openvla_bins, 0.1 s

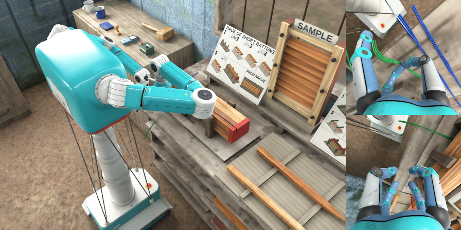R -44 -72 1505, 6 70 71, 97 -22 13, 36, tips 0 -25 123, 25 0 123, 0 24 123, -24 0 123. L -155 -66 1874, 7 70 71, -68 -50 55, 0, tips 0 5 111, 79 0 120, 0 -6 111, -88 0 116. Base. Camera 2093, -6 -70 -71

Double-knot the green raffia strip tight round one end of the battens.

128 128 128 128 128 128 73 128 128 128 128 128 128 128 128 128 128 128 128 127 122 121 129 128 129 0 128 128 128 128 128 128 128 128 128 129 128 128 128 128 128
